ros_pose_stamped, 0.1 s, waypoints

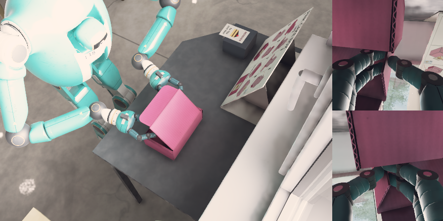R 483 -147 94, 97 18 -16, -18 98 1, 0, tips 0 -13 144, 12 0 143, -12 1 145. L 492 28 95, 96 -24 -17, 24 97 -2, 0, tips 0 8 144, 12 -9 147, -12 -9 145. Base. Camera 916 -529 1185, -35 38 -86, 84 53 -11
right_pose: {position: {x: 0.4826, y: -0.1474, z: 0.0938}, orientation: {x: -0.065, y: 0.758, z: 0.064, w: 0.646}}
right_gripper: {position: 0.0000}
right_thumb: {thumb_x: 0.0000, thumb_y: -0.0131, thumb_z: 0.1443}
right_index: {index_x: 0.0115, index_y: 0.0003, index_z: 0.1432}
right_middle: {middle_x: -0.0115, middle_y: 0.0014, middle_z: 0.1452}
left_pose: {position: {x: 0.4922, y: 0.0278, z: 0.0954}, orientation: {x: 0.088, y: 0.759, z: -0.085, w: 0.640}}
left_gripper: {position: 0.0000}
left_thumb: {thumb_x: 0.0000, thumb_y: 0.0080, thumb_z: 0.1440}
left_index: {index_x: 0.0115, index_y: -0.0091, index_z: 0.1468}
left_middle: {middle_x: -0.0115, middle_y: -0.0091, middle_z: 0.1451}
base: {forward: 0.0000, left: 0.0000, turn_left: 0.000}

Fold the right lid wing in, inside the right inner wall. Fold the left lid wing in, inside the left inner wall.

right_pose: {position: {x: 0.4836, y: -0.1471, z: 0.0949}, orientation: {x: -0.068, y: 0.759, z: 0.065, w: 0.644}}
right_thumb: {thumb_x: 0.0000, thumb_y: -0.0012, thumb_z: 0.1402}
right_index: {index_x: 0.0115, index_y: -0.0114, index_z: 0.1375}
right_middle: {middle_x: -0.0115, middle_y: -0.0017, middle_z: 0.1438}
left_pose: {position: {x: 0.4882, y: 0.0286, z: 0.0946}, orientation: {x: 0.091, y: 0.760, z: -0.082, w: 0.638}}
left_gripper: {position: 0.0230}
left_thumb: {thumb_x: 0.0000, thumb_y: 0.0243, thumb_z: 0.1443}
left_index: {index_x: 0.0115, index_y: -0.0233, index_z: 0.1467}
left_middle: {middle_x: -0.0115, middle_y: -0.0236, middle_z: 0.1460}
base: {forward: -0.0001, left: -0.0003, turn_left: 0.001}
